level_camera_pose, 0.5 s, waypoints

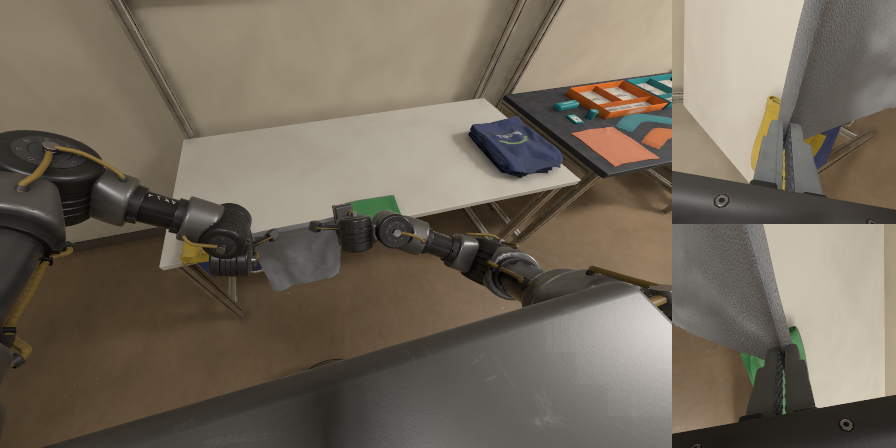R 8 595 440, -17 70 69, -17 -71 68, 5. L -250 594 375, -17 70 69, 17 71 -68, 5. Base. Head -14 54. Camera 1604, 0 81 58, 100 0 0
R502649360483570569483429568005 L438649344483570569517571432005 B500500500 E500500

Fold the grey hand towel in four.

L437649344482571569517571432005 B568500499
